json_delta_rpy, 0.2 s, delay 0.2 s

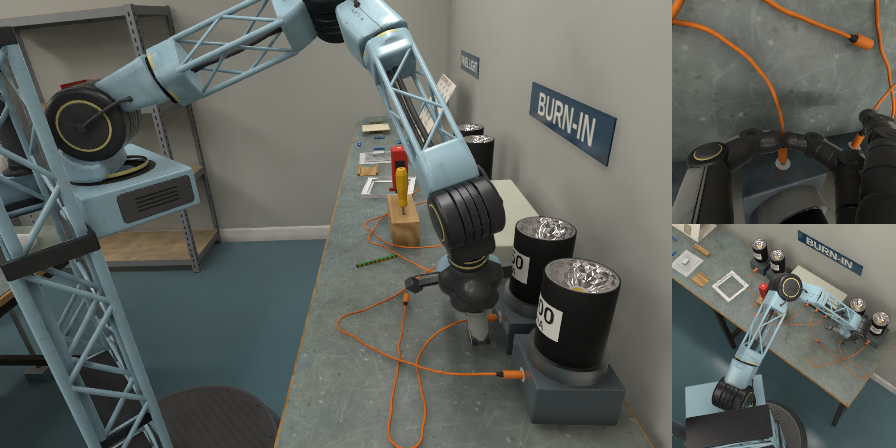R 428 -597 37, 35 12 -93, 65 68 34, 0, tips 0 -13 158, 30 102 173, 0 8 161, -30 102 173. Base. Camera -148 -926 547, 58 69 -43, 74 -67 -8

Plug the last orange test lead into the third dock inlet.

{"arm": {"position": {"x": 1.7, "y": 0.9, "z": 0.8}, "rotation": {"roll": 0.1, "pitch": 0.5, "yaw": 0.5}, "thumb": {"thumb_x": 0.0, "thumb_y": 1.0, "thumb_z": 0.0}, "index": {"index_x": 0.0, "index_y": -2.4, "index_z": 0.7}, "middle": {"middle_x": 0.0, "middle_y": -1.1, "middle_z": -1.0}, "ring": {"ring_x": 0.0, "ring_y": -2.5, "ring_z": 0.7}}}
